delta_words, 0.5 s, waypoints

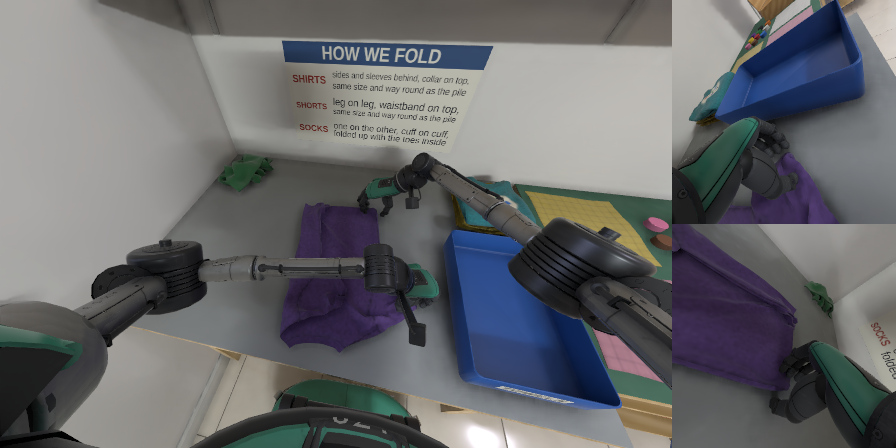R 112 513 494, 0 99 11, -95 -4 31, 38, tips 15 20 124, 21 74 125, 4 73 125, -13 74 122, -28 76 109. L 166 514 196, -1 100 0, -96 -1 -29, 38, tips 14 -20 124, 21 -73 125, 4 -73 125, -12 -74 122, -27 -76 109. Base. Head 9 43. Camera 529, -1 76 65, 100 2 0

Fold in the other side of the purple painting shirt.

R down 3 tipaway 0 close 23t500507500i500493500m500491500r500489500l500491500 L left 1 down 3 away 1 tipaway 0 close 15t501494500i500509500m500509500r500511500l499509500 E499500
